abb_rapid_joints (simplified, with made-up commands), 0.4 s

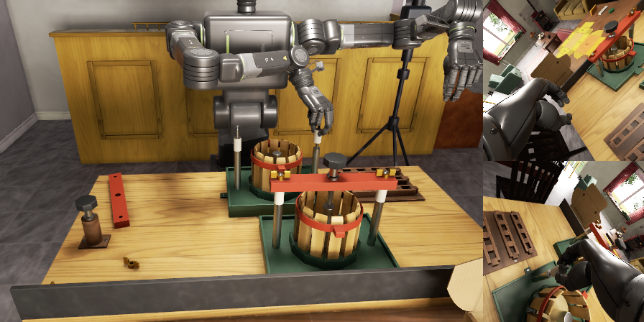R joints 86 -10 -94 108 47 -85 84, 291 204 221, 2 0 -100, 82 57 2, 15, tips 16 32 124, 24 61 125, 6 61 125, -11 43 56, -22 42 51. L joints 137 88 -117 93 99 -73 -10, 419 506 371, 0 0 -100, -96 26 0, 19, tips 15 -29 125, 24 -64 126, 7 -64 126, -10 -40 66, -21 -39 60. Torso joints 376. Base. Camera 1340 -110 674, -88 7 -46, 7 100 0
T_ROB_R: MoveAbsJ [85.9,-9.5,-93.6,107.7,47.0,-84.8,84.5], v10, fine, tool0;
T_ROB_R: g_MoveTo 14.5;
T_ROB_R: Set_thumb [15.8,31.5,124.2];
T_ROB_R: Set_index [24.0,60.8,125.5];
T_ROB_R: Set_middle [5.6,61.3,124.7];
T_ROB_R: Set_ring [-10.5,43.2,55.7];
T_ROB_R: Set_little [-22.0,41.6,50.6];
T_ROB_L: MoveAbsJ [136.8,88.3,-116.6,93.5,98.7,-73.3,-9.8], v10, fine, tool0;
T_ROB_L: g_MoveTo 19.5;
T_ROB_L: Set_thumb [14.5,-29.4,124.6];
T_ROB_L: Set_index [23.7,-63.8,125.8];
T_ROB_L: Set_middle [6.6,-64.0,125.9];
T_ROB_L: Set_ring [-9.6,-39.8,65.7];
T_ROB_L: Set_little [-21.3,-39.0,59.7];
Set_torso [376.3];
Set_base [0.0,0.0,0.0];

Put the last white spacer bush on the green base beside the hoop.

T_ROB_R: MoveAbsJ [81.1,-9.3,-94.0,107.2,42.6,-85.8,83.0], v60, fine, tool0;
T_ROB_R: g_MoveTo 0.0;
T_ROB_R: Set_thumb [17.5,46.9,119.3];
T_ROB_R: Set_index [22.8,53.2,122.4];
T_ROB_R: Set_middle [5.4,53.1,121.1];
T_ROB_R: Set_ring [-10.3,42.7,55.9];
T_ROB_R: Set_little [-21.6,41.6,50.6];
T_ROB_L: MoveAbsJ [136.9,88.3,-116.5,93.4,98.7,-73.4,-9.8], v10, fine, tool0;
T_ROB_L: Set_thumb [14.6,-29.3,124.7];
T_ROB_L: Set_index [23.7,-63.9,125.8];
T_ROB_L: Set_ring [-9.6,-39.7,65.7];
T_ROB_L: Set_little [-21.1,-39.0,59.8];
Set_torso [375.0];
